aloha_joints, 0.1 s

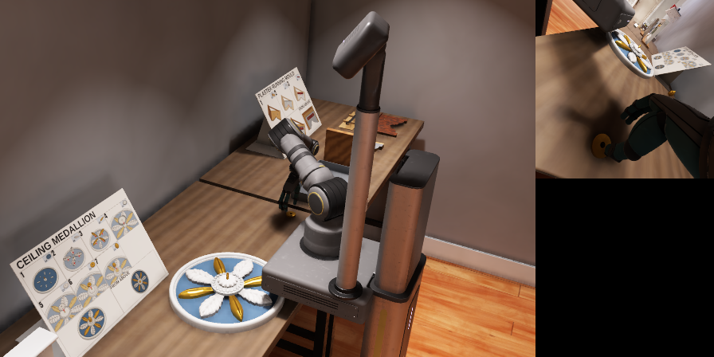R joints 28 65 -47 82 -119 -93 11, 307 -299 50, 0 1 -100, 22 98 0, 45, tips 13 10 105, 17 68 105, 3 69 105. Torso joints 585. Base. Camera -398 1359 1146, 38 -79 -48, -89 -45 4
[0.487, 1.143, -0.824, 1.439, -2.072, -1.616, 0.196, 0.56, 0.013, 0.010, 0.105, 0.017, 0.068, 0.105, 0.003, 0.069, 0.105, 0.585, 0.000, 0.000, 0.000]

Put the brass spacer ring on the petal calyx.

[0.541, 1.186, -0.814, 1.378, -2.047, -1.617, 0.219, 0.56, 0.013, 0.011, 0.105, 0.017, 0.068, 0.105, 0.003, 0.069, 0.105, 0.585, 0.000, 0.000, 0.000]
